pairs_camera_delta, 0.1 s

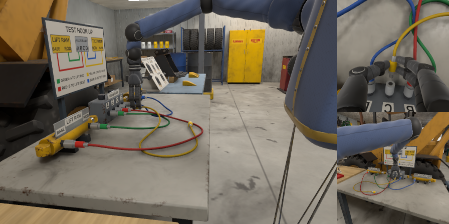R -161 -37 1222, 4 96 26, -10 27 -96, 12, tips 0 -18 175, 15 16 177, -15 17 177. Base. Camera 354, -2 -96 -27

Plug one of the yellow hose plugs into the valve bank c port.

position x=-12 y=+1 z=+2 rotation rx=+0.3 ry=-0.1 rz=+0.6 grip=-12 thumb thumb_x=+0 thumb_y=+33 thumb_z=-18 index index_x=+0 index_y=-26 index_z=-12 middle middle_x=+0 middle_y=-27 middle_z=-13 | base forward=+0 left=+0 turn_left=+0.0
